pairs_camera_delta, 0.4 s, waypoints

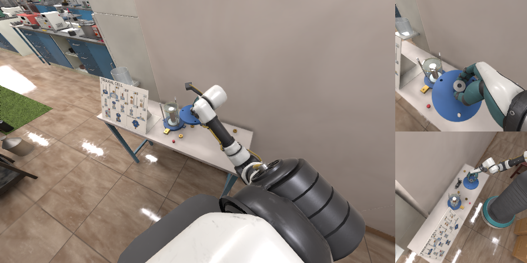R -20 -113 689, -46 49 74, 20 -75 63, 24, tips 15 27 124, 24 66 125, 5 66 125, -10 43 56, -22 41 51. Base. Head -35 50. Camera 714, 0 -64 -77

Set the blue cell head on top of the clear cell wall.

position x=-123 y=-94 z=+70 rotation rx=+0.0 ry=-12.6 rz=-15.5 grip=-15 thumb thumb_x=+5 thumb_y=+38 thumb_z=-16 index index_x=-3 index_y=-20 index_z=-7 middle middle_x=+0 middle_y=-19 middle_z=-8 ring ring_x=+0 ring_y=+0 ring_z=+0 little little_x=+0 little_y=+0 little_z=+0 | base forward=+0 left=+0 turn_left=+0.0
